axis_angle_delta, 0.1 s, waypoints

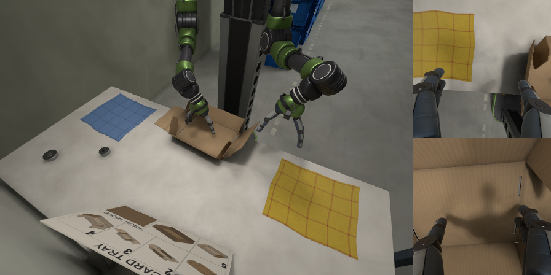R 436 78 40, 1 0 -100, 3 -100 0, 125, tips 0 -73 146, 12 72 148, -12 67 149. L 420 428 170, 28 5 -96, 5 -100 -4, 126, tips 0 75 145, 12 -74 147, -12 -74 147. Base. Camera 947 469 693, -54 -37 -76, -55 83 -2

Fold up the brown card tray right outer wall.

right position: 0.0 0.0 4.0; rotation: 0.03 0.06 1.00 3.6; gripper: 12.6; thumb: 0.0 -0.1 -0.1; index: 0.0 0.1 0.0; middle: 0.0 0.7 -0.2
left position: 0.4 -1.5 0.0; rotation: -0.09 -0.52 0.85 0.9; gripper: 12.6; thumb: 0.0 0.1 -0.1; index: 0.0 0.0 0.0; middle: 0.0 0.1 0.0
base: 0.0 0.0 0.0
